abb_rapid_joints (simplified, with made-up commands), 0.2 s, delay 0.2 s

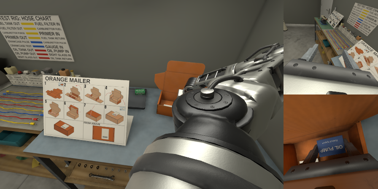R joints 74 123 -116 97 61 -37 75, 109 -705 897, 9 -45 -89, -98 -19 0, 78. L joints 56 12 -45 125 4 -100 45, 503 33 1212, 93 -16 -34, -17 -99 1, 80. Torso joints 480. Base. Head -62 36. Camera 81 -77 1369, 38 -72 -58, -88 -47 0
T_ROB_R: MoveAbsJ [73.9,122.7,-115.5,96.7,61.0,-36.9,74.8], v10, fine, tool0;
T_ROB_R: g_MoveTo 78.0;
T_ROB_L: MoveAbsJ [55.5,11.8,-45.3,124.7,4.5,-99.6,44.6], v10, fine, tool0;
T_ROB_L: g_MoveTo 79.6;
Set_torso [479.6];
Set_base [0.0,0.0,0.0];
Set_head [-61.8,35.6];

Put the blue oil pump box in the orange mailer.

T_ROB_R: MoveAbsJ [75.0,120.9,-118.8,95.2,59.0,-35.1,77.2], v80, fine, tool0;
T_ROB_R: g_MoveTo 93.0;
T_ROB_L: MoveAbsJ [55.5,11.8,-45.3,124.7,4.4,-99.6,44.6], v10, fine, tool0;
Set_base [-0.1,0.0,0.0];
Set_head [-61.7,35.6];
